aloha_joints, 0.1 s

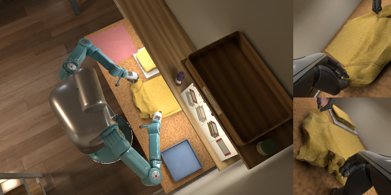R joints 20 69 -42 133 38 -49 28, 375 -230 17, 1 1 -100, 83 56 1, 41, tips 15 18 124, 21 74 125, 4 74 125. L joints 55 43 -75 130 26 -74 55, 407 93 40, 0 0 -100, -88 47 0, 0, tips 17 -44 122, 24 -56 125, 4 -53 124. Torso joints 280. Base. Camera 108 -497 1698, 17 25 -95, 81 -59 -1
[0.967, 0.750, -1.318, 2.266, 0.452, -1.299, 0.966, 0.00, 0.017, -0.044, 0.122, 0.024, -0.056, 0.125, 0.004, -0.053, 0.124, 0.343, 1.200, -0.740, 2.318, 0.657, -0.860, 0.484, 0.42, 0.015, 0.018, 0.124, 0.021, 0.074, 0.125, 0.004, 0.074, 0.125, 0.280, 0.000, 0.000, 0.000]

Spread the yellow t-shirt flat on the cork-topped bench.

[0.968, 0.750, -1.317, 2.265, 0.453, -1.299, 0.965, 0.00, 0.019, -0.066, 0.112, 0.020, -0.039, 0.117, 0.004, -0.049, 0.121, 0.345, 1.196, -0.744, 2.312, 0.660, -0.866, 0.480, 0.35, 0.015, 0.023, 0.124, 0.021, 0.072, 0.125, 0.004, 0.073, 0.125, 0.279, 0.000, 0.000, 0.000]
